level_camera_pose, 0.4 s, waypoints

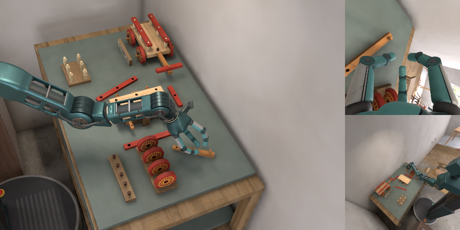R 174 1128 828, 69 64 -34, 16 -59 -79, 32, tips 0 -27 152, 20 11 152, -20 11 152. Base. Camera 2040, 5 76 65, 100 -7 0
R543782457569564466516441421032t500500500i500500500m500500500 B500500500

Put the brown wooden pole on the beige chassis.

R543782459568567471517447417023t500501501i501500501m499500501
